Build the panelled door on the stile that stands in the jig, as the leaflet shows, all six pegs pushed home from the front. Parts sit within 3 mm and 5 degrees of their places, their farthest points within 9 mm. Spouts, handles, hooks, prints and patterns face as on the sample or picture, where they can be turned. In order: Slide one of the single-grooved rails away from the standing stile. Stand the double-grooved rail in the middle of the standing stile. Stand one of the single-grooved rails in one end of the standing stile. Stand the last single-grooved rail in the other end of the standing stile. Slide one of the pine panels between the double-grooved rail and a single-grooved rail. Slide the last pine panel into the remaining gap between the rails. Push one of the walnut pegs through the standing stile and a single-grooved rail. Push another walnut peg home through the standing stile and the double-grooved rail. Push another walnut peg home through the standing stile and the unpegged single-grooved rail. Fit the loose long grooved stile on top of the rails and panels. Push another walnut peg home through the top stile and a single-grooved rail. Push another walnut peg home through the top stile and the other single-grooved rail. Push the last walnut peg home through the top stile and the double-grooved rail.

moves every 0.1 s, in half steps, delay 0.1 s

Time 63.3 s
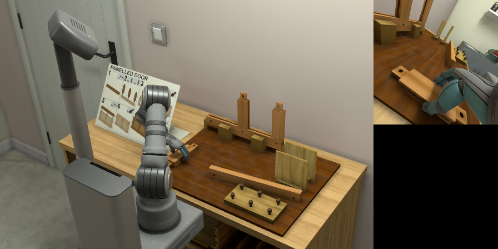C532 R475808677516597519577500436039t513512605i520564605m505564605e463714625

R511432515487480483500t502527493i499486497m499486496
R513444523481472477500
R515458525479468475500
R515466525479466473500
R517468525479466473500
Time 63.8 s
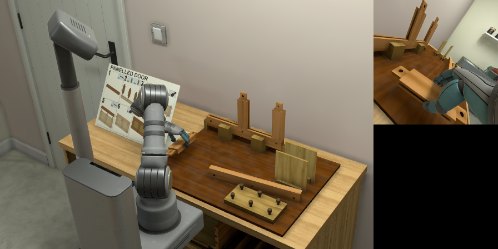C532 R477796680526596512585483451038t513514604i520564605m505564605e461712623

R517468523479466473500
R515470523479466473500
R515470523479466473500
R515470523481466475500
R517468523481466475500
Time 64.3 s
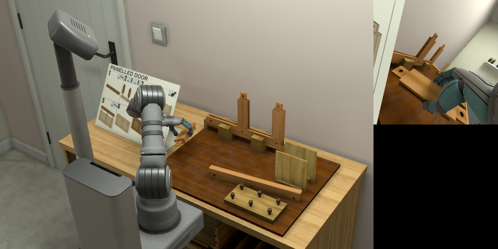C532 R480789685542590506589460478038t513514604i520564605m505564606e459714624

R517468523479466475500
R515470523479466473500
R515470523479468473500
R515472521481468473500
R517472521481468473500
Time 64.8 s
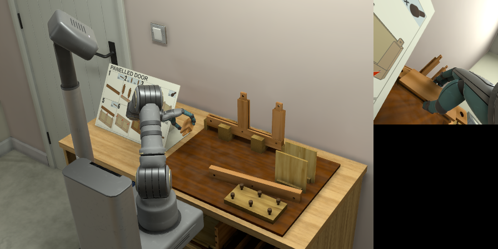C532 R484782691558581505581442507038t513514604i520564605m505564606e457713624

R517474521479466473500
R517474523479466475500
R517476521479466475500
R517478521479466475500
R517478521479466473500
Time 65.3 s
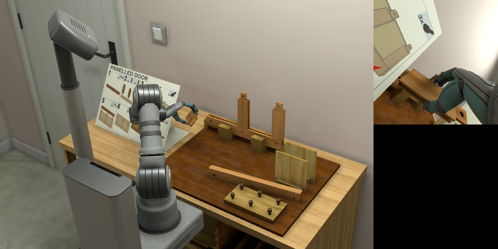C532 R488777696571570510563431535038t513514604i520564605m505564606e457711622

R517478521479466473500
R517480521479466475500
R517480521481466475500
R519482521481466475500
R519484521481466473500
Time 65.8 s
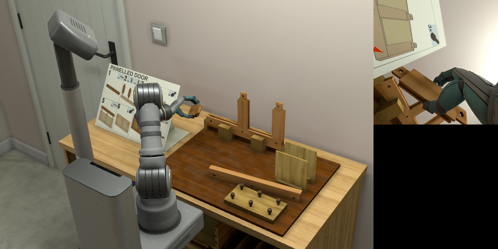C532 R491772701580557519537428559038t513514604i520564605m505564606e458709619

R519486521479468473500
R519486521479466475500
R519486521479466475500
R519486519479466475500
R519488519479468473500
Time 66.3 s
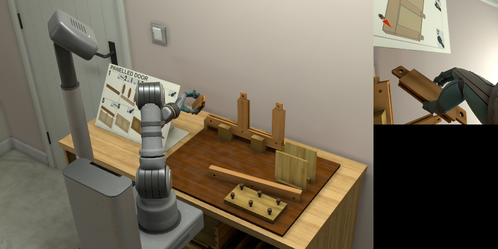C532 R495769706583545532507435575038t513514604i520564605m505564606e460707616

R521490521479466473500t501526493
R521492521479466475500
R521492521479466475500
R521490521481466475500
R521490521481466475500
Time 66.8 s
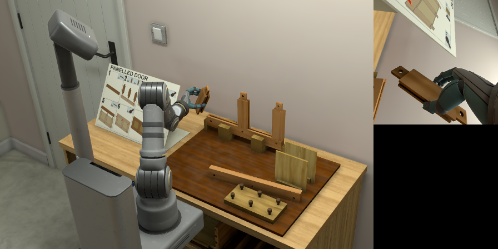C532 R499766711582535546475449582038t512514604i520564605m505564606e462705613

R521492521479466475500
R521492521479466475500
R521492521479466473500
R521490521479466473500
R521490521479466473500
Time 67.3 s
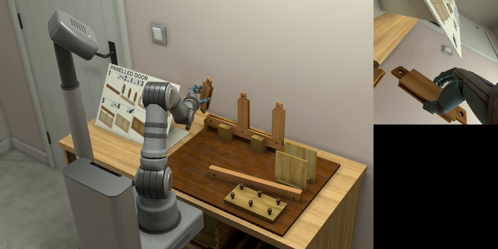C532 R503764716574528561447469579038t512514604i520564605m505564606e466704611

R521492521479466475500
R523500521479466475500
R523510521481468475500
R521522519483474479500
R515528517487480483500
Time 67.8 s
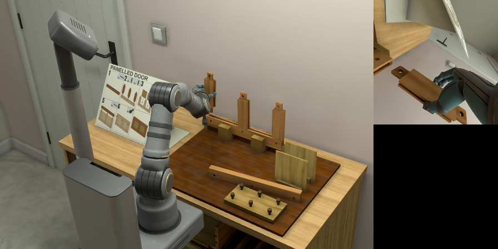C532 R507764721563525574425492566038t512514604i520564605m505564606e471705612

R510522510492488490500
R504512504
hold
hold
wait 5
R500502500496498506500
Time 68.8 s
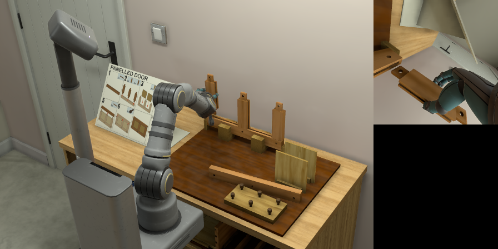C532 R508768723559524577420500560038t512514604i520564605m505564606e474708615

R500506502492496508500
R500508502
R500508500496498504500
R498508500
R498510500
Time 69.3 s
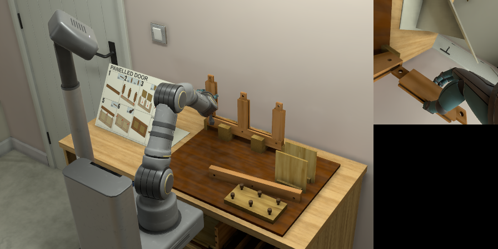C532 R508769724556529577419500559038t512514604i520564605m505564606e475708615

R498512500
R500512500
hold
hold
hold
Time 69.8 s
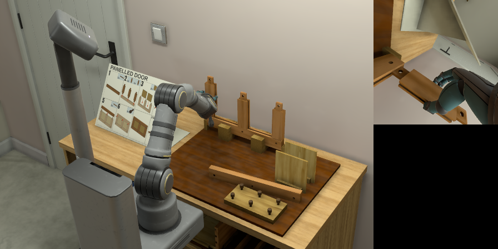C532 R507771724556529577419499559037t511514604i520563605m505564606e475709616

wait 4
R504502498500500502500
R506496496502500502500t504526494i498485497
R508490492504500504500
R512482491506500506500
R513474489506500508500
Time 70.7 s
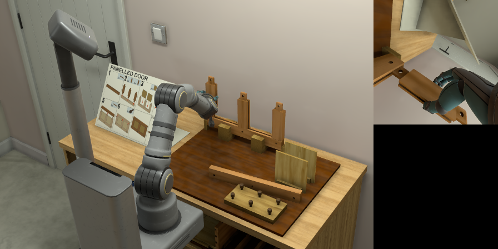C532 R508771723556529578419497559038t512513604i520563605m505563606e476709615

R514472491506500508500
R512476493506500508500
R508482494506500506500
R502488498504500504500
R496494504
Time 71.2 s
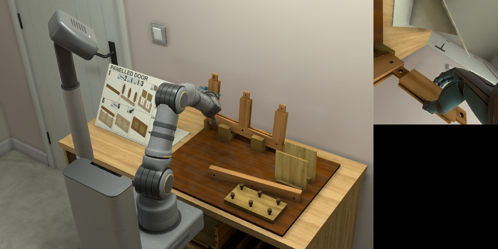C532 R510766722554529579420490559038t513513605i520563605m505563606e476708613

R492498508
R490502508
R492504506498500498500
R494506504
R498510502
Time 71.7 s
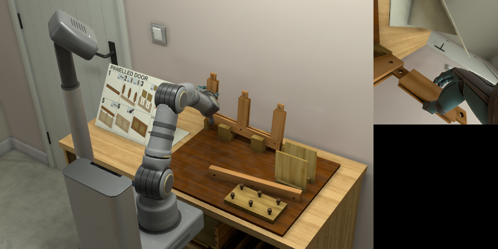C532 R508766723554529579420490559038t512513605i520563605m505563606e476708613

R498514500
R500518500
R500520500
hold
R502518500
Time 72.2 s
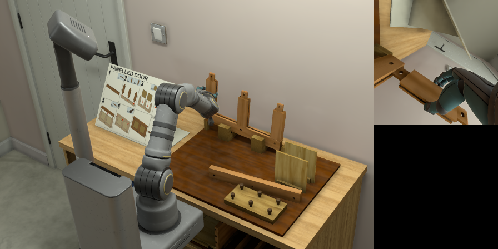C532 R508767723554528579420490559037t509513604i519563605m504563606e476708614

hold
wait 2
R504508500t507531491i500485496m501485495
R502500500t506524494i500488497m501488496
R502500500t502508499i500496499m500496499
Rt499499500i499500500m499500500
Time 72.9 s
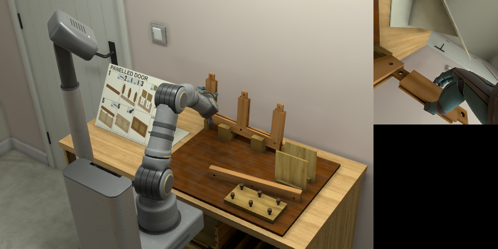C532 R508767723554528579420490559037t510513604i519563605m505563606e476708614

R502502500t498499500i499501500m499501500
Rt499499500i500502500m500502500
Rt500499500i500503500m500503500
Rt501496500i500506500m500506500
Rt502495500i501506500m501506500
Rt503497500i501504500
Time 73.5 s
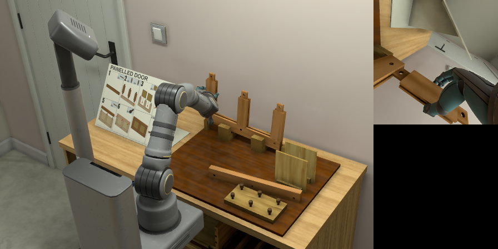C532 R508767723554529579420491559045t509509604i518567605m504567606e476708614

hold
Rt502501500m501500500
Ri501500500
R502496498500500498500
R502476496502500496500
R504452496506500494500
R504430494508500492500
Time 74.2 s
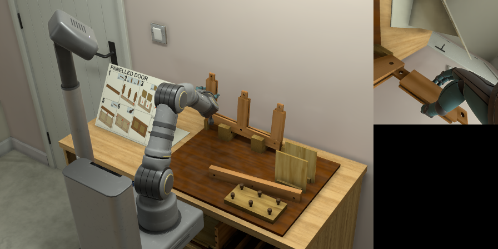C532 R508766723555528579420491559051t512507604i520571605m505571606e476708614

R506422494508502492500
R506424494508502492500
R504432494508502492500t500503500i500497500m500497500
R504456496506500494500t500505500i500495500m500495500
R502480498t500505500i500495500m500495500
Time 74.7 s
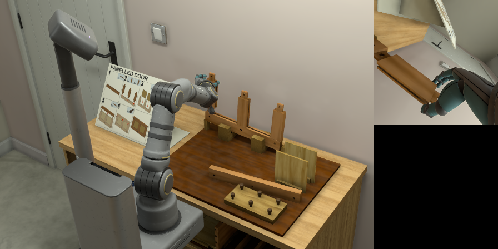C532 R509751722557521580420492559050t512508604i520570605m505571606e473704608

Rt500505500i500495500m500494500
Rt500504500i500495500m500494500
Rt500504500i500495500m500494500
Rt500504500i500495500m500494500
Rt500504500i500495500m500494500
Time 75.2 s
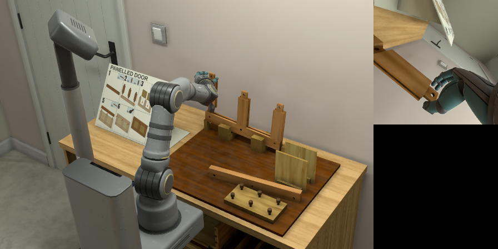C532 R509748722557519580419492559035t512514604i520562605m505562606e473703607

Rt500504500i500495500m500494499
Rt500504500i500495500m500494499
R502506500t500504500i500495500m500494500
R502514500t500499500i500495500m501500500
R502522500i500494500m500501500
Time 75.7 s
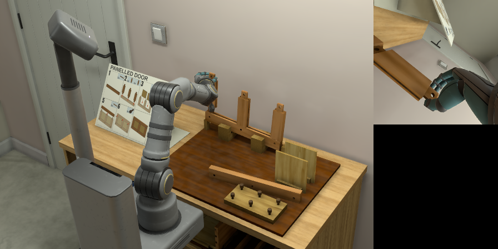C532 R509749722557519580419492559023t513519605i520555605m505554606e473703607

R500526502498502500500t502509498i499497499m500495498
R500534502t503523494i499493497m499489496
R500540504t505534488i499489495m499485493
R502546504t505532488i500486494m499486493
R504546506494502502500
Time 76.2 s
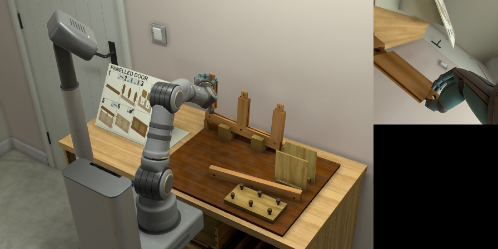C532 R508751722557517580420492559020t510520604i518553605m505552605e473704608

R504546504
R504546504
R504540502
R504532502
hold
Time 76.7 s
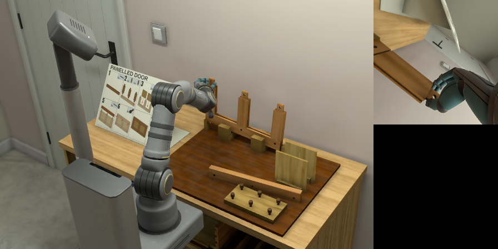C532 R508756723558518580420492560020t510521604i518553605m505553605e474705611

hold
hold
hold
hold
hold
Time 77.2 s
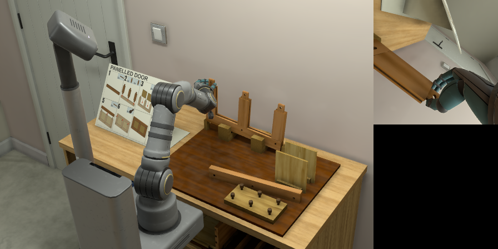C532 R508757723558518580420492560020t509521604i519553605m505553605e474706611

R504508500
R504498498
R506494496496500502500
R508492494500500504500
R510492492
Rt503526491i498488496m499487495
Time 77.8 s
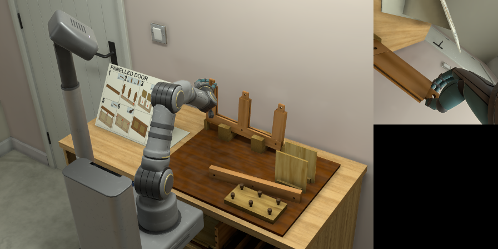C532 R508756722558520579420492560020t511521604i520552605m506553605e474705610

R506498494
R506502496498500498500m499487494
R504504498
R500506500
R496508502498500498500t503527490
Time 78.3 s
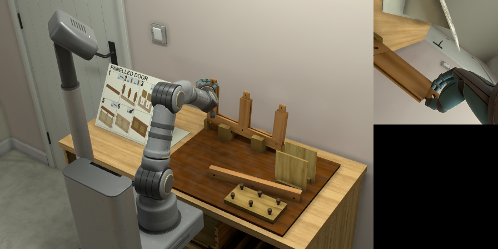C532 R510756721558520579420492560020t511521604i520553605m506553605e474705609

R494510504496500496500t504530488i498486494m498485493
R494508504
R496506504
Ri498486495
hold
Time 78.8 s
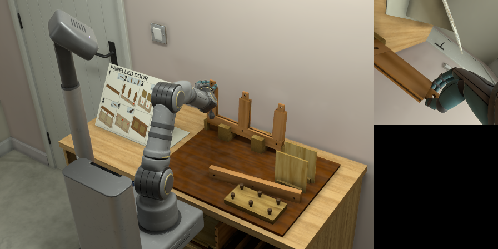C532 R509758722558520579420494560020t511521604i520552605m506553605e474705610

hold
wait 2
R500506500498500498500
R498514502498500496500
R496518504496500496500
R496516504496500496500
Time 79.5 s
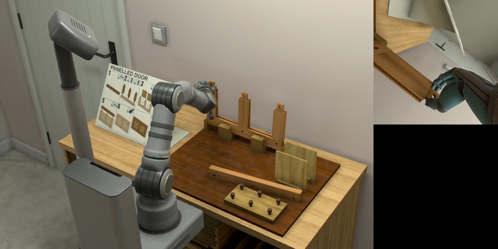C532 R508759723558520579420496560020t511521604i519553605m506553605e474705611

hold
R498504500
R500500500t503530489
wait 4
Rt501516496i499493498m499492497
Rt500500499i500499500m500499500
Rt500499500i500501500m500501500
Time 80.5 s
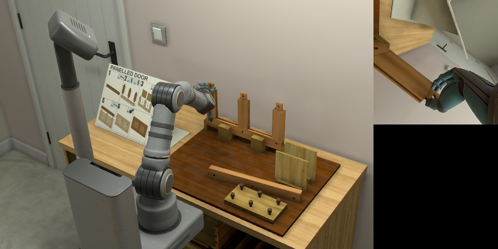C532 R507761723558520579420498560021t510520604i519553605m506553605e473706612

Rt500499500i500502500m500502500
R502500498t500499500i500503500m500502500
Rt500498500i500503500m500503500
Rt501494500i500510500m500509500
Rt502496500i501511500
Rt502499500i501511500
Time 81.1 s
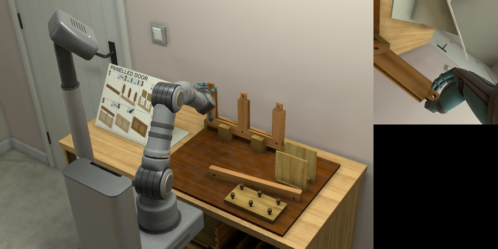C532 R507761723559520579420498560029t510516604i519557605m506558606e473706612

Ri502508500
Ri501501500
Ri500497500
hold
hold
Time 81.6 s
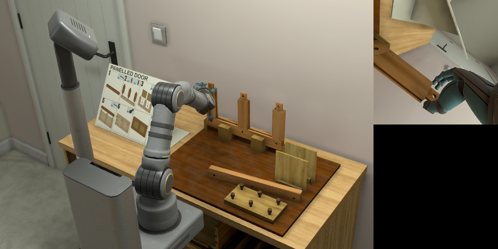C532 R507761723558520579420498560038t512515604i520566605m506564606e473706612

R496496492
R487494481i500499500
R484492461500504502500
R489490441498512508500
R507492432493522516500t501502500m499498499
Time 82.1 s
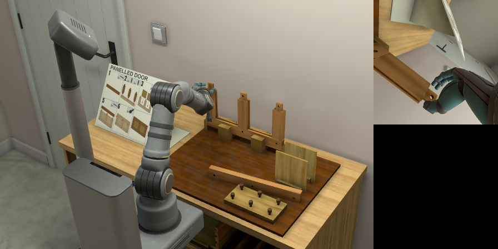C532 R505760721559520578420498560037t512515604i520564605m506564606e472704609

R529496433491530522500t500501500m499499499
R547502440489536524500t500502500i500499500m500498500
R557506444489538526500t501506500i500497500m500497500
R560506447489538526500t500502500i500499500m500499500
R562506447489538526500t500499500
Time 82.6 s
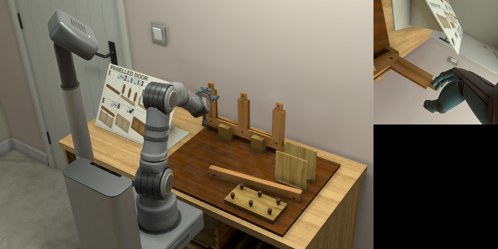C532 R511760707570534563435492576033t513517604i520562605m505562605e468699600

R562504447491540526500t500498500
R562506447491540526500
R565506445493540526500i500499500
R569506443493540526500
R571506443495540526500t500502500
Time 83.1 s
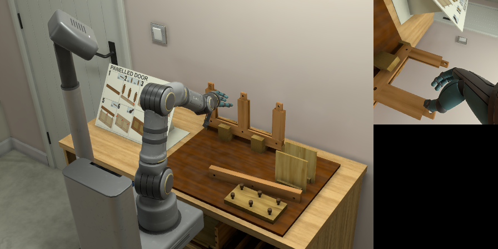C532 R525762694577551539462488592032t513517604i520562605m505561605e467697595

R571506441495540526500t500506499i500498500m500497500
R573508439495540526500t500502500i500499500m500499500
R575508437497538526500t500506499i500497499m500497499
R579508433499538526500t500498500i500499500m500500501
R583508432501538526500
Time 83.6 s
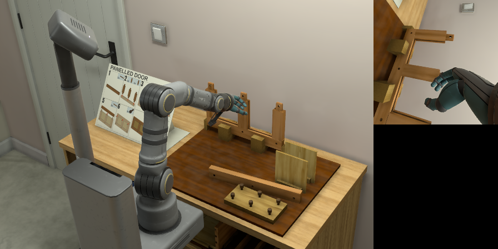C532 R540764681573567514493487599026t513521604i520560605m505560605e468697593

R587508428501540528500t500497501m500500501
R589510426503538528500
R592510422503538528500t500501500m500498499
R594512420505536530500t500501500m500499499
R596510418507534530500t500501500i500499500m500499500
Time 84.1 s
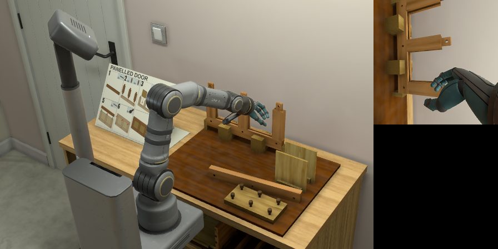C532 R557767665559581496524488596028t513519605i520559605m505559606e473698593

R598512416509534532500
R598512414509532532500t500502500
R596514416511532533500t500507499i500498500m500497499
R581518430509526530500t500501500i500499500m500499500
R558524451507522524500t500499500
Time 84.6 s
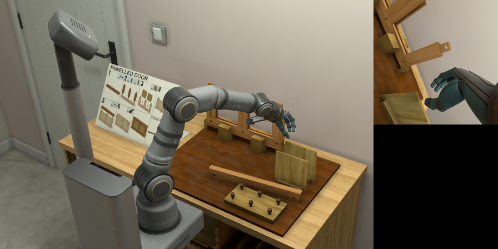C532 R577770647536593489549492587024t513522604i520558605m505558605e486702592

R533522471505514516500m500501500
R515514487502508508500
hold
hold
R500500502500500500500
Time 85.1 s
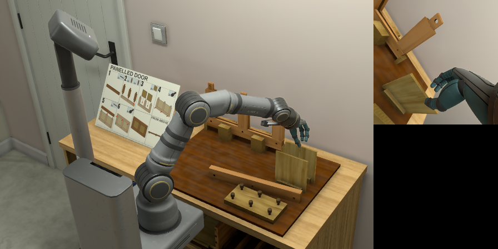C532 R585774640523597489559495581024t513521604i520557605m505557605e492706592

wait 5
R498500502
hold
hold
hold
hold
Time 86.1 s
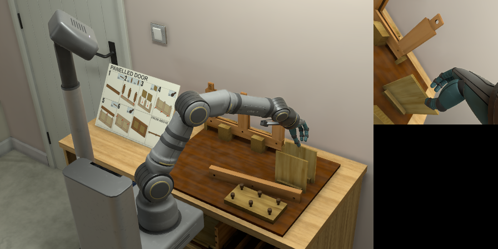C532 R584774640523597489559495581024t513521604i520557605m505558605e492706592

R500516500
R500534500
R500550500
R500556500
R502552500
R500546500
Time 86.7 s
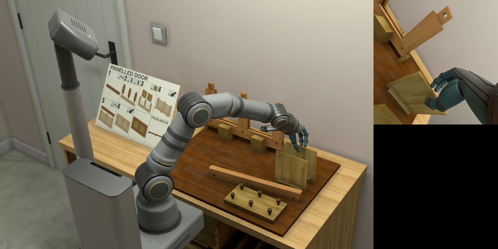C532 R584781640523597489559495581024t513521604i520557605m505558605e494707592

R500530498
R500516500t500503500i500498500m500498500
R500506500t500505500i500496500m500496500
Rm500496500
R500502500t500504500i500496500m500496500
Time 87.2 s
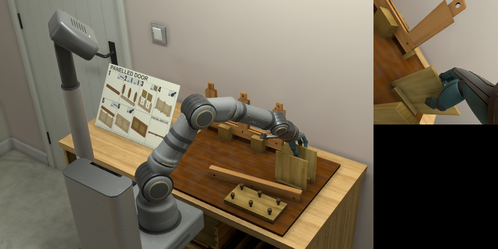C532 R584787640523597489559495581020t513523604i520556605m505556605e497709592

Rt500504500i500496500m500496500
Rt500504500i500496500m500496500
Rt500504500i500496500m500495500
Rt500504500i500496500m500495500
Rt500504500i500495500m500495500
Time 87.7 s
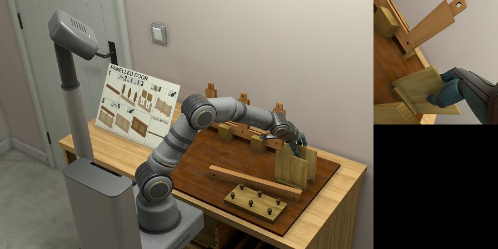C532 R584788640523597489559495581008t513529604i520550605m505550605e497709592

R502498500t500504500i500495500m500495500
R502478500t500499500i500495500m500501500
R500450502t500504499i499499500m500499499
R492414510502498502500t501509497i499498499m500497498
R479392523504494508500t501514495i499496497m500494497
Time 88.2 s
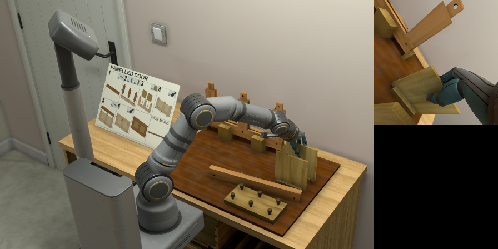C532 R585785640523597489559495581004t513530605i520545606m505547605e496708592

R464388540505490512500t501512496
R449394560507484518500i499494497
R437404573507484518500i498494498
R430410579507486516500
R426414583506492510500
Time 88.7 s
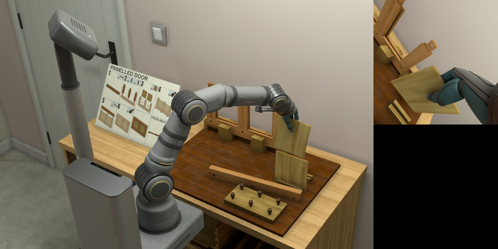C532 R576763649515599494553497585002t513532604i520546605m506546605e490704593

R424418585
R422420587498502500500
R422422589496506494500
R426426593493512486500
R432432597491516482500
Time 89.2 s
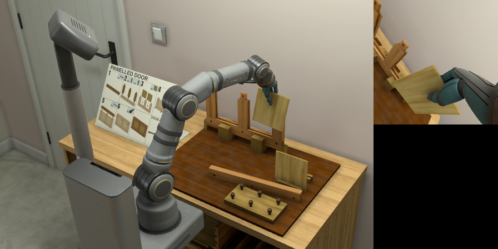C532 R560745668511599496551498586002t513532604i520546605m506546605e483702596

R456450590491516482500
R484472577495512486500
R504490552496508492500
hold
hold
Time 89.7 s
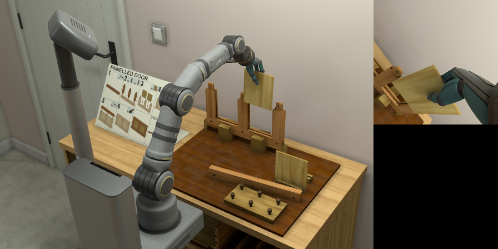C532 R551735685522597489559496581002t513532604i520546605m506546605e481706607

hold
hold
hold
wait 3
R506502506502496498500
R511506513502494496500
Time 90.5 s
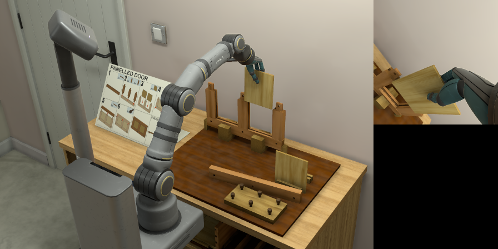C532 R552735686522597488559496580002t513532604i520546605m506546605e481707608

R515510519502494496500
R517510519
R511506513
R508504506
hold
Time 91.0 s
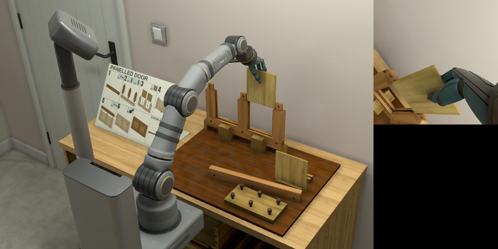C532 R554737690524597490557494582002t513532604i520546605m506546605e483709611

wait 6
R502498498
hold
hold
Ri499495498m499494498
R500502500498500500500
R500506500
